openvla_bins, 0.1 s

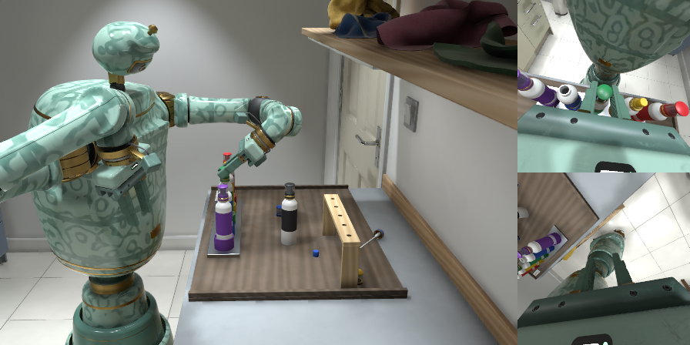R -224 75 888, 12 84 53, -42 53 -74, 32. L -94 -2 1248, -76 62 19, -2 -32 95, 23. Base. Camera 570, 0 -95 -32

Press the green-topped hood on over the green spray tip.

128 128 128 128 128 128 73 127 130 129 128 128 128 0 128 128 128
